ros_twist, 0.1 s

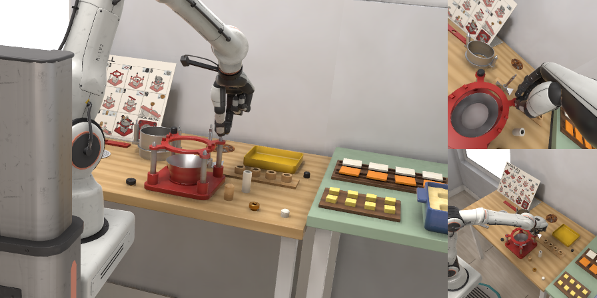R 622 -221 162, 2 0 -100, 100 0 2, 7, tips 22 52 176, 34 80 178, 8 81 178, -14 61 79, -31 60 72. Base. Camera -944 -441 596, 95 13 -30, 16 -98 8

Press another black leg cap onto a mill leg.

twist: {linear: {x: 0.000, y: 0.000, z: 0.000}, angular: {x: 0.00, y: 0.00, z: 0.00}}
gripper: {position: 0.000}
thumb: {thumb_x: 0.000, thumb_y: 0.000, thumb_z: 0.000}
index: {index_x: 0.000, index_y: 0.000, index_z: 0.000}
middle: {middle_x: 0.000, middle_y: 0.000, middle_z: 0.000}
ring: {ring_x: 0.000, ring_y: 0.000, ring_z: 0.000}
little: {little_x: 0.000, little_y: 0.000, little_z: 0.000}
cmd_vel: {linear: {x: 0.000, y: 0.000}, angular: {z: 0.00}}
